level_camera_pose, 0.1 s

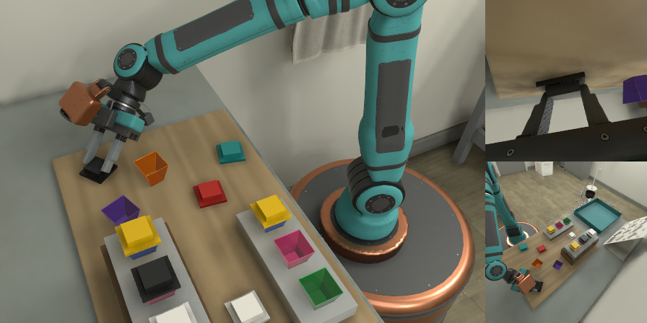R -300 723 706, -37 60 -71, 89 0 -46, 40. Camera 755, 1 71 70, 100 -1 0
R425681427463560429589500454040

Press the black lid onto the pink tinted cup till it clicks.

R425676426463560429588500453031
